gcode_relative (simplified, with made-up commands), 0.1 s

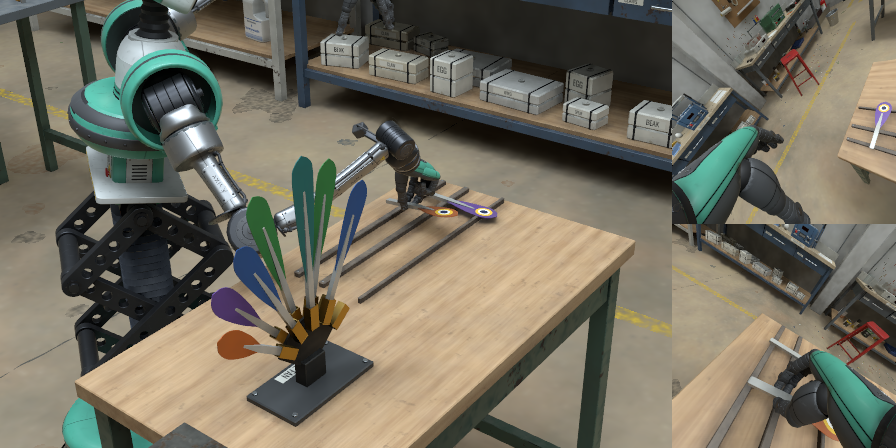R 517 -278 55, -10 12 -99, 84 54 -2, 7, tips 15 36 124, 24 58 125, 6 58 125, -9 40 60, -20 38 54. L 528 17 351, 0 0 -100, -100 0 0, 96, tips 15 12 123, 21 -106 124, 4 -106 125, -13 -107 122, -28 -104 102. Base. Camera -138 -2014 1015, 24 85 -48, 95 -29 -4

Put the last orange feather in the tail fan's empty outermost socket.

T1 G91 G1 X-7.7 Y-10.7 Z6.0 A-3.6 B-0.4 C1.5 S0.0
